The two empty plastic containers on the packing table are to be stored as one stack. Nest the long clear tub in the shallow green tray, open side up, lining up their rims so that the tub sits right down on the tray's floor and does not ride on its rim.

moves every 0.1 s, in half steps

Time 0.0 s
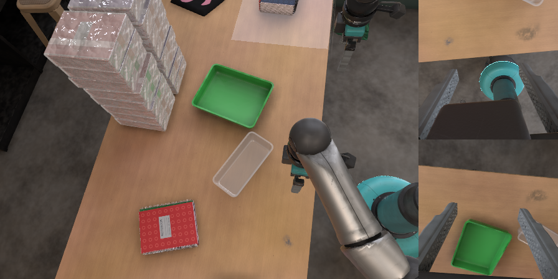C566 R558681380499600500478500403080e620633406 L520685302500600501523499597080e549637241

hold
R500504500 L500506500
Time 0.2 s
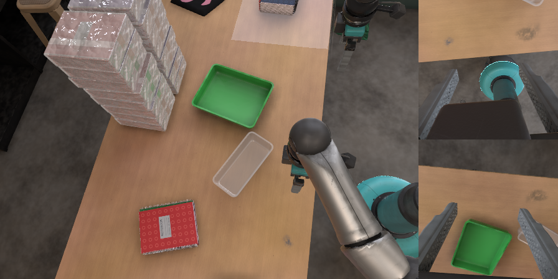C566 R558681380499600500478500403080e620633406 L520685302500600501523499597080e549637241

R500518500e500518500 L500518500e500518500
R500536500e500536500 L500534500e500534500
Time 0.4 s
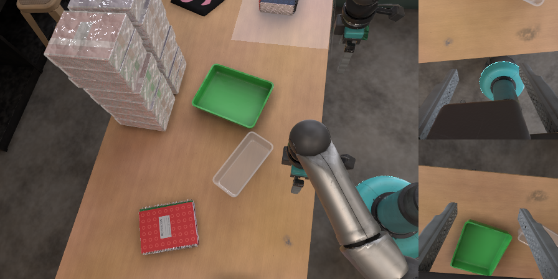C566 R558684380499600500478500403080e620634406 L520688302500600501523499597080e549638241

R500548500e500546500 L500548500e500546500
R500552500e501548502 L500554500e499548498
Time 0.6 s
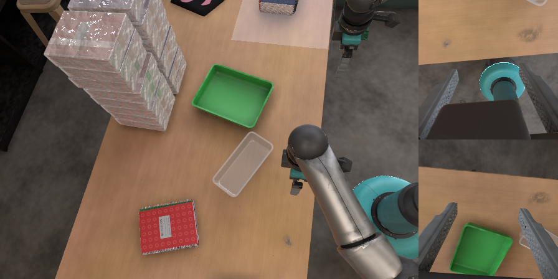C566 R558690380499600500478500403080e620639406 L520694302500600501523499597080e549643241

R500546500e500544500 L500548500e499544498
R500540500e500540500 L500540500e500540500
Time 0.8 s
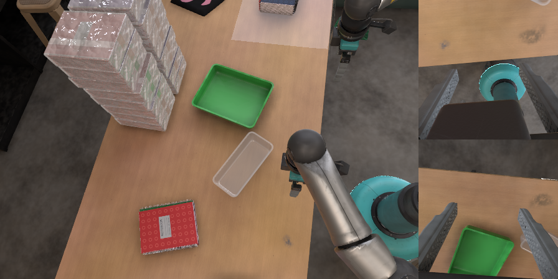C566 R558695380499600500478500403080e620644406 L520699302500600501523499597080e549648241

R500540500e500540500 L500538500e500540500
R500538500e500538500 L500536500e500540500
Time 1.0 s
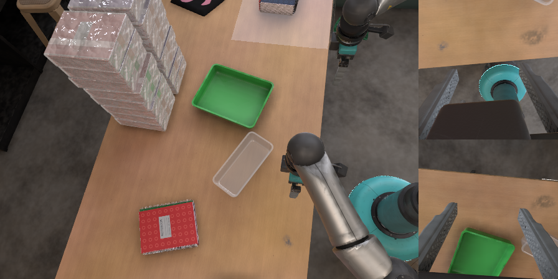C566 R558699380499600500478500403080e620648406 L520703302500600501523499597080e549653241

R500526500e499534498 L500526500e501534502
hold
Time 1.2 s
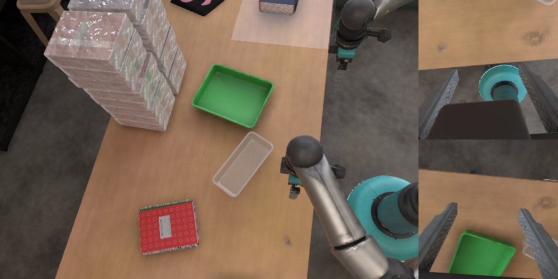C566 R558702380499600500478500403080e620652406 L520705302500600501523499597080e549657241

hold
hold
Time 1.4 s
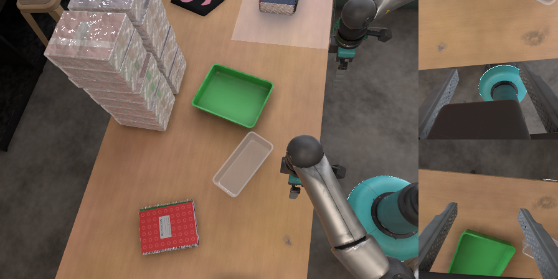C566 R558701380499600500478500403080e620653406 L520705302500600501523499597080e549657241

hold
hold
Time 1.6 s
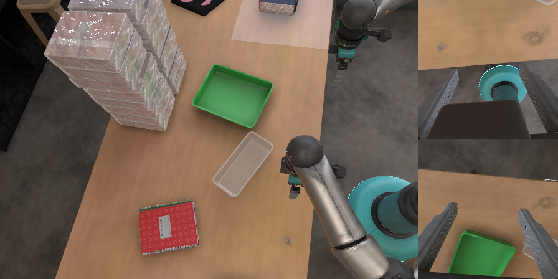C566 R558701380499600500478500403080e620653406 L520705302500600501523499597080e549657241

R491504492496510499492
R481508481491522499484
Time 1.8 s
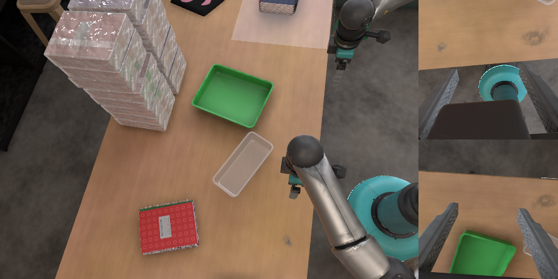C566 R557702379499600498473498404073e619653406 L520705302500600501523499597080e549657241

R472512471489530497500
R466514467486534496487
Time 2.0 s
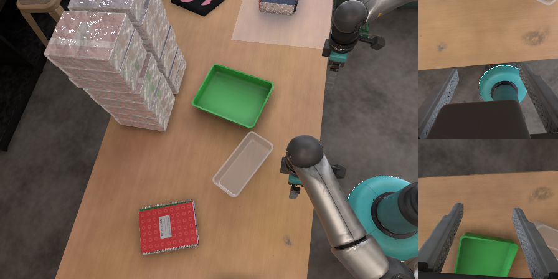C566 R554703375500600493462494408060e616653405 L520705302500600501523499597080e549657241

R463516463486536496500
R461516464487536498492
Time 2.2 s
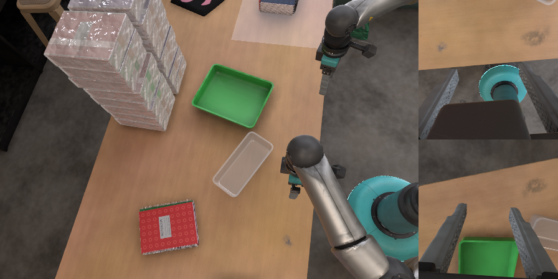C566 R549705371501599488449490414051e612653403 L520705302500600501523499597080e549657241

R463516463485536498500
R463516463485536498492
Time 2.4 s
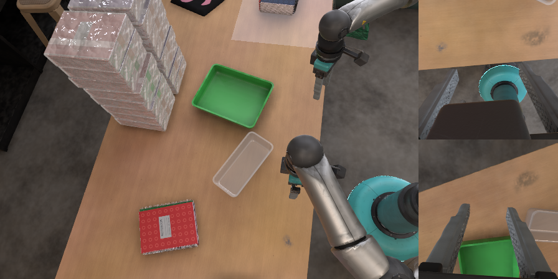C566 R545706367499598482438486423043e609653402 L520705302500600501523499597080e549657241

R461518464487536498500
R461518464486536496500e475502487
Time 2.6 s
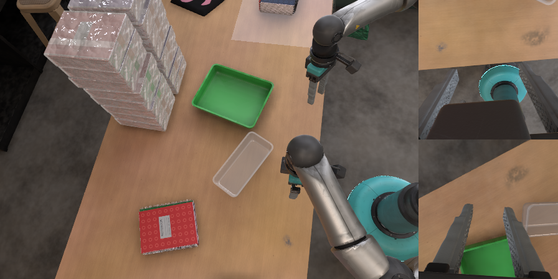C566 R541708363498597478428483433039e606654401 L520705302500600501523499597080e549657241

R464518465484536497500e477502488
R464518465485536498500
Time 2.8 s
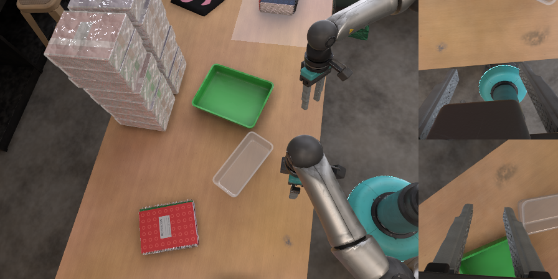C566 R538710361497596473421481441039e604654399 L520705302500600501523499597080e549657241

R462522466487536498500
R462522466487536498500
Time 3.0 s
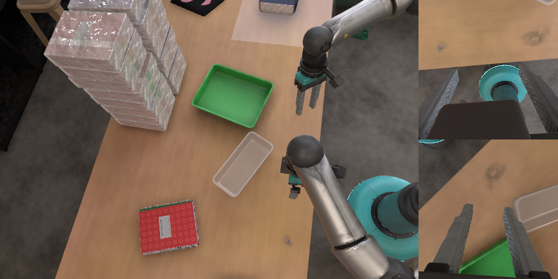C566 R533713356493595468412479457039e601655398 L520705302500600501523499597080e549657241

R462522466485536498500
R463522468485536498500
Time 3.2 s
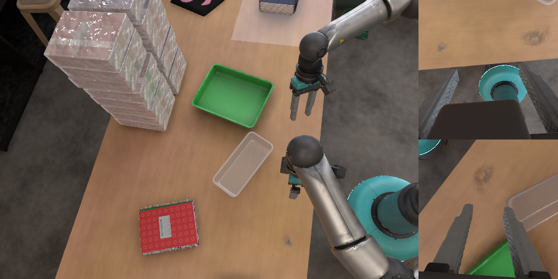C566 R529715352489593464407478470039e599657397 L520705302500600501523499597080e549657241

R463522468487534498500
R464524467487534498500
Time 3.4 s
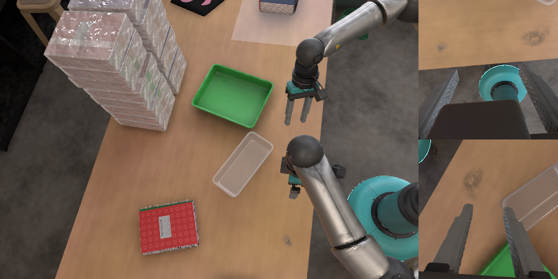C566 R525717349486591461404478483039e597658396 L520705302500600501523499597080e549657241

R465526469485536498500
R466528471484536497500
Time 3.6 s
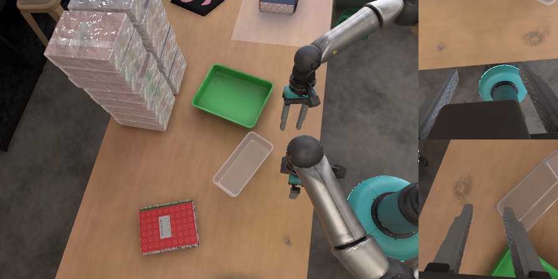C566 R521720345481589458402478498039e595660395 L520705302500600501523499597080e549657241

R464528472486536496500
R464530472487536498500e484510488
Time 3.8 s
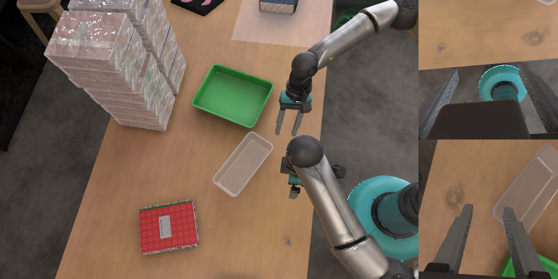C566 R518723343478587457402480509039e593662394 L520705302500600501523499597080e549657241

R468532472485536498500e486508490
R469534474485536498500
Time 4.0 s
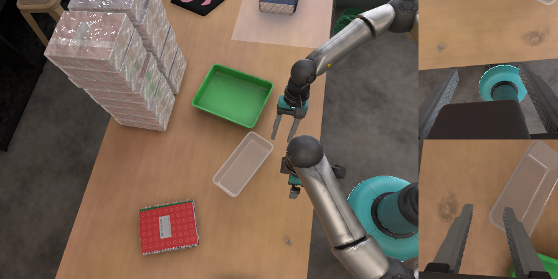C566 R515726340473585455404482523039e592663392 L520705302500600501523499597080e549657241

R469536476487536498500
R472536477487536498500
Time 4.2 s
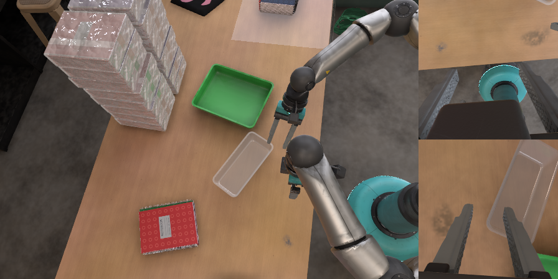C566 R510731337466583455409485540039e590664391 L520705302500600501523499597080e549657241

R478536482487536498500
R481532487485536498500
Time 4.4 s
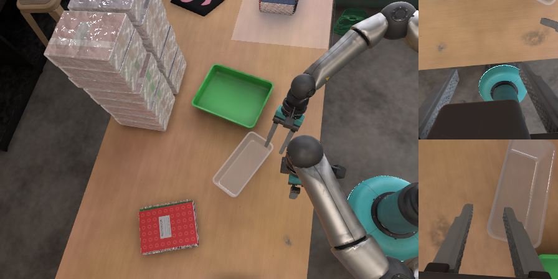C566 R508735335461581455416488552039e589665390 L520705302500600501523499597080e549657241

R485526492487530498500
R490520495491522497500
